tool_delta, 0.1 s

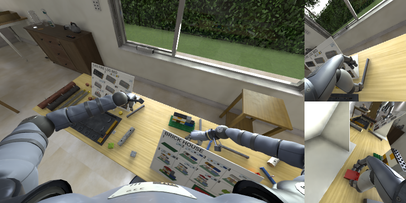R 265 749 220, -11 97 -23, -90 0 43, 25, tips 15 27 124, 24 67 125, 6 67 124, -10 40 61, -21 40 55. L -131 597 438, 0 100 0, -11 0 -99, 54, tips 15 -12 124, 24 -81 126, 6 -81 125, -10 -40 66, -21 -39 60. Base. Head 0 52. Camera 765, 0 78 62, 100 0 0

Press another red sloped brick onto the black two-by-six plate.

R500500495500500500485t506543479i496475491m499479491r500500499l500499499 L500500500500500500501t500500500i500499500m500500500r500500499l501499500
